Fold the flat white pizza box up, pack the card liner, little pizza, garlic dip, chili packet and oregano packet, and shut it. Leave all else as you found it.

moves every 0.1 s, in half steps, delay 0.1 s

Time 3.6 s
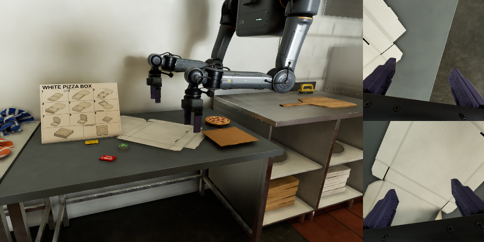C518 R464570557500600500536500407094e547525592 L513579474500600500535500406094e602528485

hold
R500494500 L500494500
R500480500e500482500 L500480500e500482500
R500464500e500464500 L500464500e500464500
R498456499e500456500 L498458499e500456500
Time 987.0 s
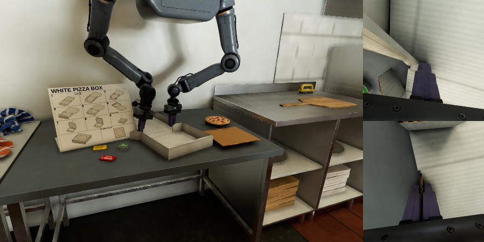C518 R487612571496600498421496439007e564514553 L445609531481597487577524559000e400496526

hold
hold
hold
hold
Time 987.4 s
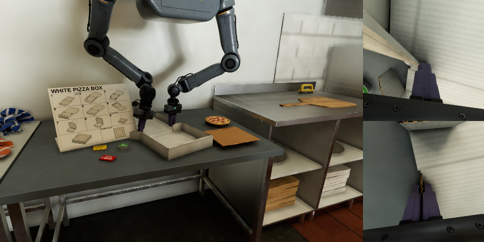C518 R487612571496600498421496439007e564514553 L445609531481597487577523559000e400496526

R524508520 L476508476
R525508523 L474508475
L472508474
R527508523 L472508474
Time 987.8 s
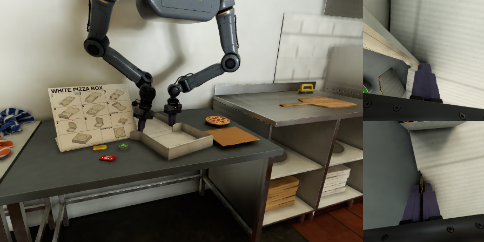C518 R487612571496600498421495438007e564514553 L445609531481597487577523559000e400496526

R528510524 L471506473
R529510527 L470506470
hold
R531510528 L470510470
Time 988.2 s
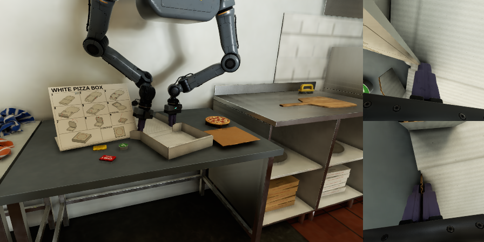C518 R487612571495600497421495438007e564514553 L445608531481597487577523559000e399496526

R533510529 L469506472
hold
L467506471
hold
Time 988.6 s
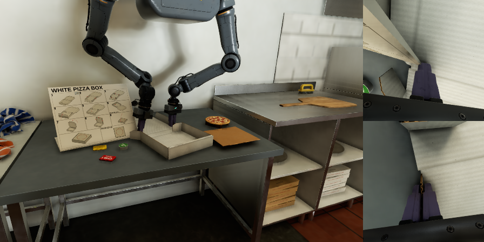C518 R487612572495600497421494439007e565514553 L445608530482597487578522559000e398496525

hold
hold
hold
hold
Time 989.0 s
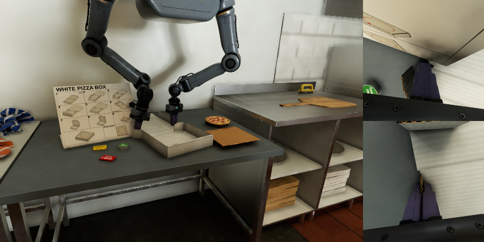C518 R490612575499600500420499440006e565514554 L441609527478596485576527559000e398496525

hold
hold
hold
L503500499498500499500
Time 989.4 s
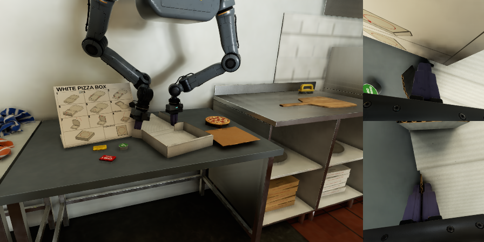C518 R490612575499600500420499439006e565514554 L441609527478596484576527559000e398497525

hold
hold
hold
hold
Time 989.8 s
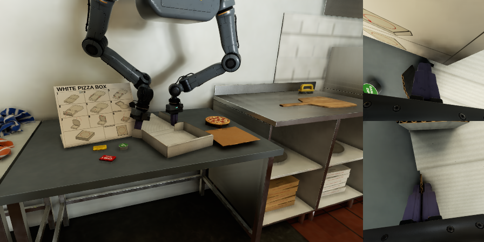C518 R490612575499600500420499440006e565514554 L441609527478596484576527559000e399497525

hold
hold
hold
hold
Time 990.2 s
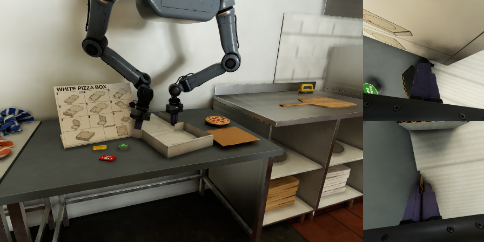C518 R490612575499600500420499439006e565514554 L441609527478596484576527559000e399497525

hold
hold
hold
hold
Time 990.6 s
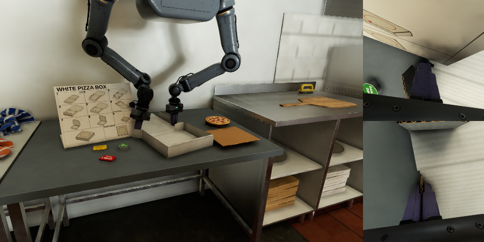C518 R490612575499600500420499439006e565514554 L441609527478596484576527559000e399497525

hold
hold
hold
hold
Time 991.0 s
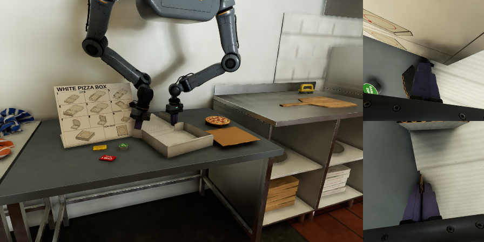C518 R490612575499600500420499439006e565514554 L441609527478596484576527559000e399497525

hold
hold
hold
hold
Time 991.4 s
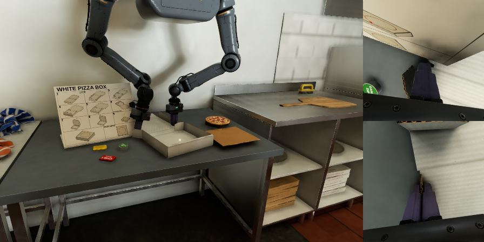C518 R490612575499600499420499439006e565514554 L441609527478596484576527559000e399497525

hold
hold
hold
hold
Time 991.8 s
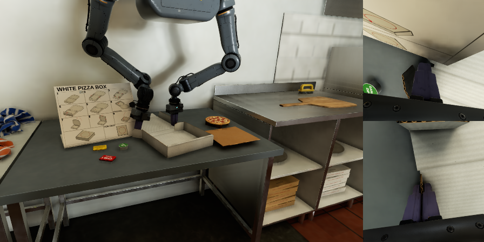C518 R490612575499600499420499439006e565514554 L441609527478596484576527559000e399497525

hold
hold
hold
hold
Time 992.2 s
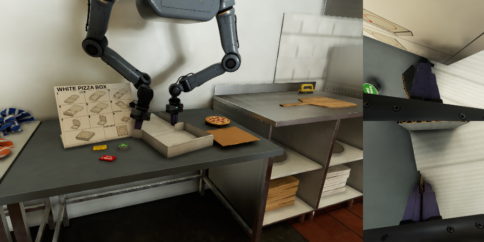C518 R490612575499600500420499439006e565514554 L441609527478596484576527559000e399497525

hold
hold
hold
hold
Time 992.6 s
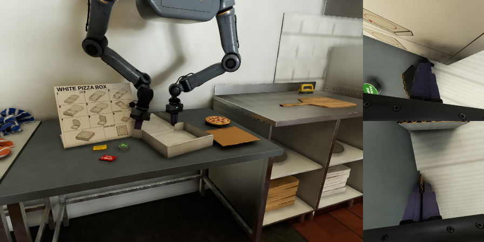C518 R490612575499600500420499439006e565514554 L441609527478596484576527559000e399497525

hold
hold
hold
hold
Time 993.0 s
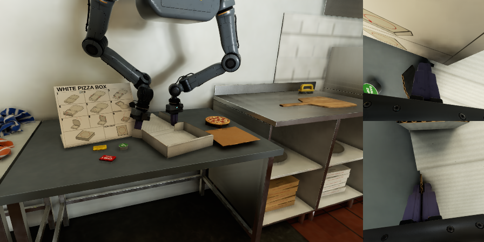C518 R490612575499600500420499440006e565514554 L441609527478596484576527559000e399497525

hold
hold
hold
hold
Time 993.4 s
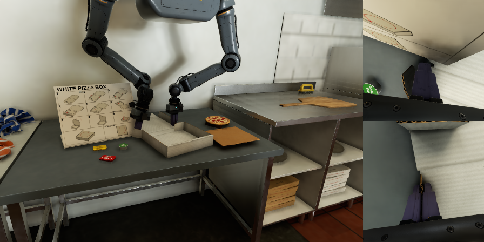C518 R490612575499600500420499439006e565514554 L441609527478596483576527559000e399497525

hold
hold
hold
hold
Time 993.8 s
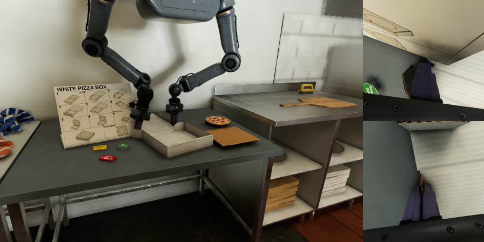C518 R490612575499600500420499439006e565514554 L441609527478596484576527559000e399497525

hold
hold
hold
hold
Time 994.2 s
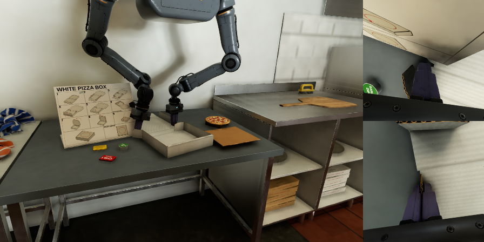C518 R490612575499600500420499439006e566514554 L441609527478596484576527559000e399497525

hold
hold
hold
hold
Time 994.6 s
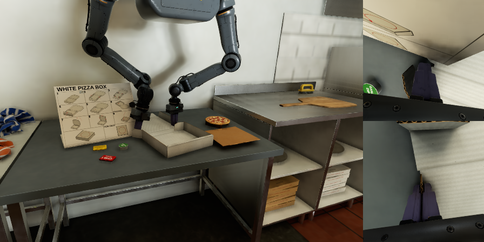C518 R490612575499600500420499439006e565514554 L441609527478596483576527559000e399497525

hold
hold
hold
hold
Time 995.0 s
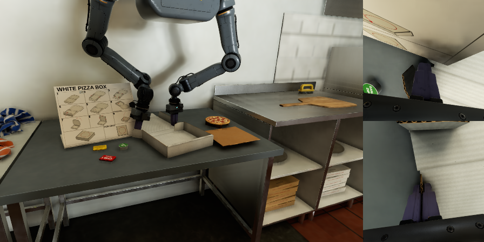C518 R490612575499600500421499439006e565514554 L441609527478596484576527559000e399497525

hold
hold
L507456503e488482512
L517412506502500496500e470470517
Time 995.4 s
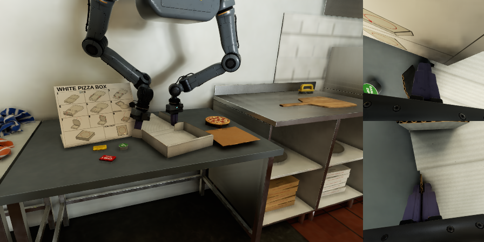C518 R490612575499600500420499439006e565514554 L441609527478596484576527559000e399497525

L524398509509502486500e449462505
L532400506515504476500
L536400508519504474500
L537408506518504475500
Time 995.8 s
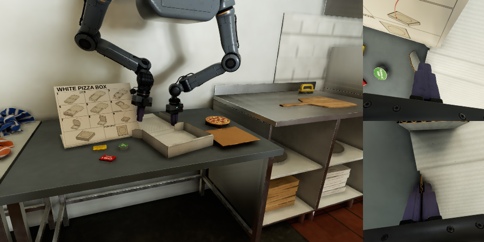C518 R490612575499600500421499439006e565514554 L447589529488599490579515559000e388489526

L523444502510502483500
L509482500
hold
hold
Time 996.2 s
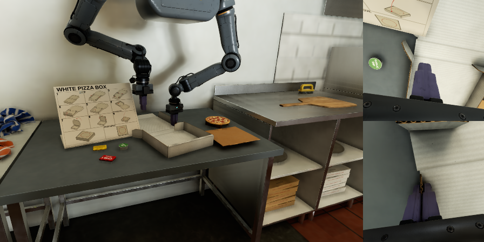C518 R490612575499600500421499439006e565514554 L452576529500600499581500559000e380484523

hold
L500500500
hold
hold
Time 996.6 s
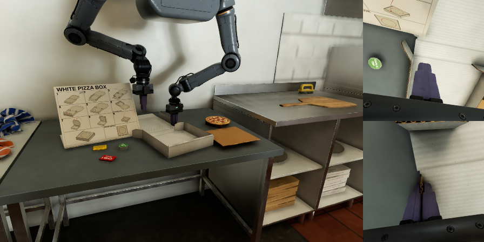C518 R490612575499600500421499439006e565514554 L452576529500600499581500558000e381484523

L508500502501498498500
L522498504503492495500
L539496507504484491500
L551494508504476486500e511524481
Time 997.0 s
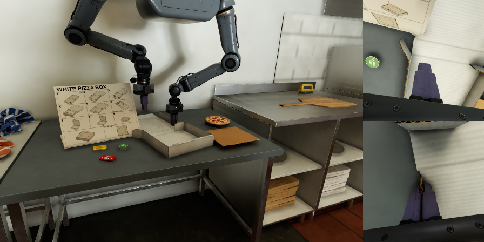C518 R490612575499600500420499439006e565514554 L454576530502600500579498561000e381484522

L562490513505468485500e514534471
L569486517506462483500e518538466
L575482524506456478500e520540463
L575478528503448475500e521542455
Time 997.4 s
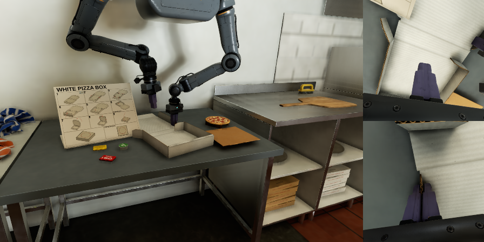C518 R490612575499600500420499439006e565514555 L467573533513599505562488577000e384491517

R504510500 L572474531500442476500e526544448
L565472535500436476500e531542444
L555474539498430475500e531542437
L539474540494424475500e533540429
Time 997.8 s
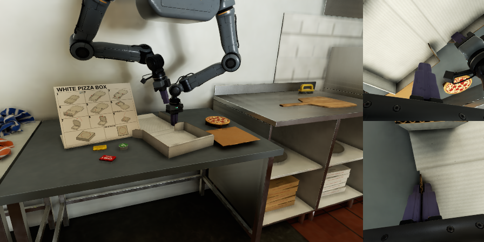C518 R490612575499600500421499439006e565514554 L483568540527595515520479596000e390501506

L521478541490420478500e536536426
L503484537488418479500e538532423
L488492530484416482500e538526418
L471502520481416484500e540520419
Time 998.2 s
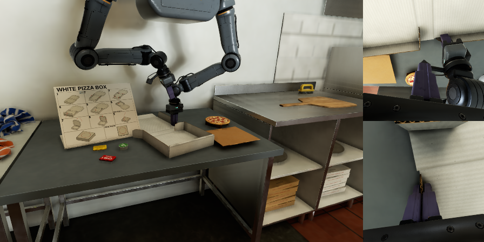C518 R490612575499600500421499439006e565514554 L488563549530592526458489590000e399509490

L458510509480416486500e537514420
L447518495476416489500e535508419
L440524483475418493500e534502421
L434530471476422495500e530496426
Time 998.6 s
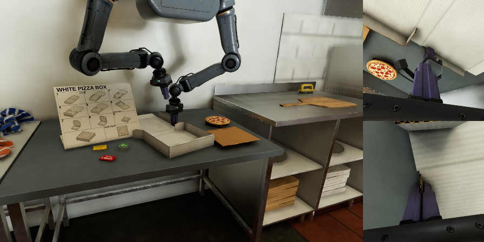C518 R490612575499600500421499439006e566514554 L479565551522594527411508546000e408513472

L431532459476428500500e528492429
L432532451477434502500e525488437
L439530445477440502500e522486444
L443528443478446505500e519484449
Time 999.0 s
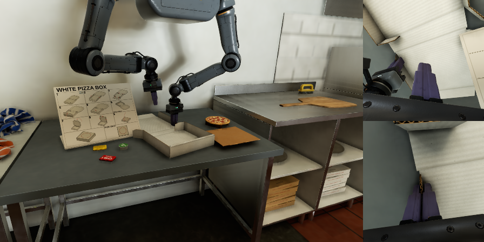C518 R490612575499600500421499439006e565514554 L464572542510598518401513489000e416511455

L451524444481454507500e516484457
L458520447484462506500e512486464
L466514455487468505500e511488472
L474510466489476504500
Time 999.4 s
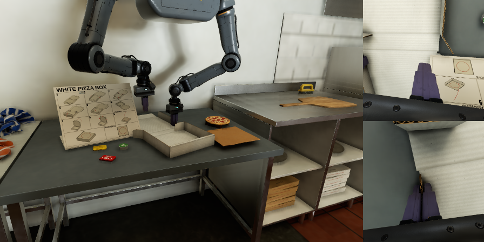C518 R490612575499600500421499439006e565514554 L453578530503600505412505453000e421508445

L484506477494486504500
L494502489497494501500
hold
hold
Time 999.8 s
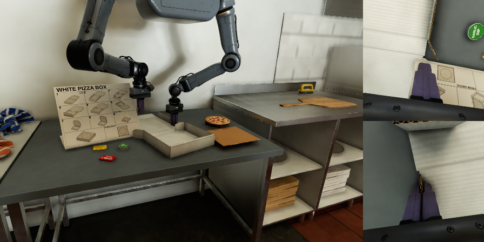C518 R490612575499600500421499439006e565514554 L449579524500600500419500442000e422506441

hold
hold
hold
L499512506497498505540
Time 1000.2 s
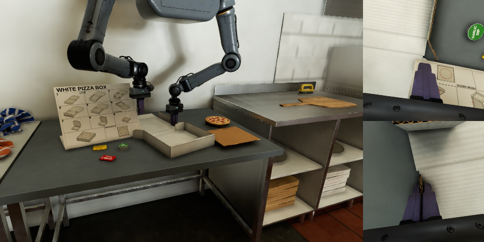C518 R490612575499600500421499439006e565514554 L449579524500600500419500442000e422506441

L498522510495496511540
L495524511497496512540
L495524506497498512540
L497524507495498511540
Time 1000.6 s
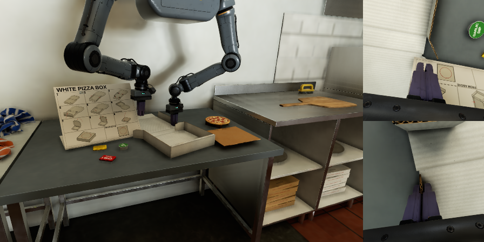C518 R490612575499600500421499439006e565514554 L448583526494600498420494440010e415508448

L496524509495496511540
L498524510495496511540
L494522508495496511540
L495524506497496512500
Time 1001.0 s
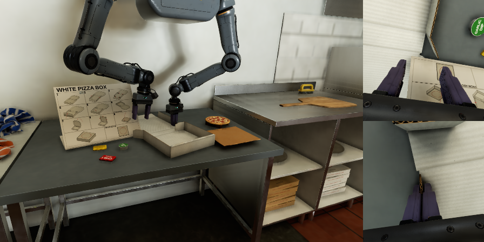C518 R490612575499600500421499439006e565514554 L447589528485599494423484439068e411510457

L496524505497496512500
L495524506496498509500
L496526505497498507500
L492526503
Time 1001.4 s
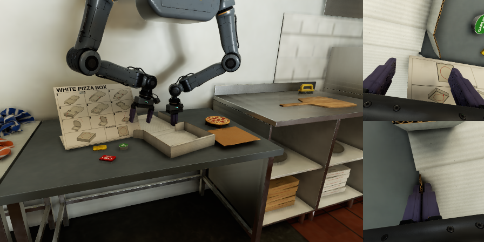C518 R490612575499600500421499439006e565514554 L446594530477597491426476437094e409512465

L495526502
L497516501
L500506500
hold
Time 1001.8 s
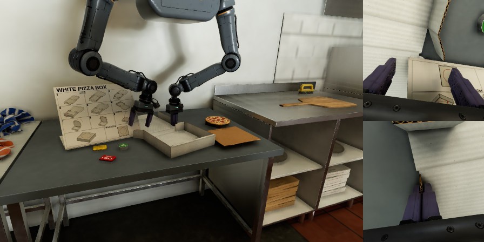C518 R490612575499600500421499439006e565514554 L444599530475596490427474437094e409512468

hold
hold
hold
L492520494500498500500
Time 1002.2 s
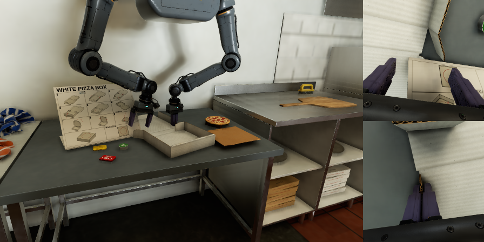C518 R490612575499600500421499439006e565514554 L444599530475596490427475437094e409512468

L481538489500496500500
L478536490500496500500
L483526494
L486516496
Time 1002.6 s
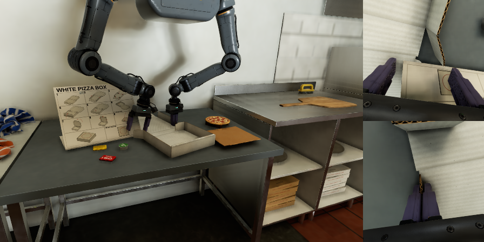C518 R490612575499600500421499439006e565514554 L441605529475596489428474435094e408512469

L490508498
R507510503 L491502496
R511510505 L493500492
R512510508 L493500492
